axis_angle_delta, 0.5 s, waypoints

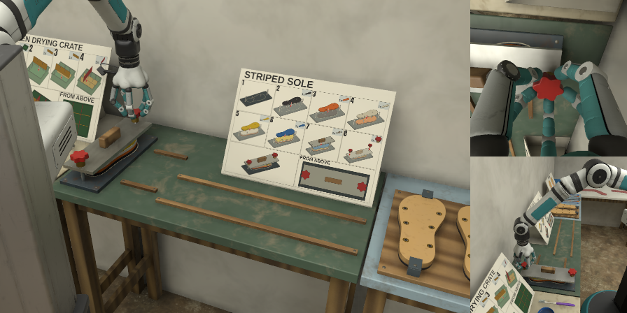R 718 -108 101, 0 0 -100, 29 -96 0, 40, tips 0 -28 146, 27 -10 146, 17 23 146, -16 22 146, -25 -8 147. Base. Camera -644 -378 767, 85 -3 -52, -2 -100 1

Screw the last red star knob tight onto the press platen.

position: 0.0 0.0 0.0; rotation: 0.00 0.01 1.00 13.4; gripper: 4.5; thumb: 0.0 -0.3 0.0; index: 0.3 -0.1 0.0; middle: 0.2 0.3 0.0; ring: -0.2 0.3 0.0; little: -0.3 -0.1 0.0
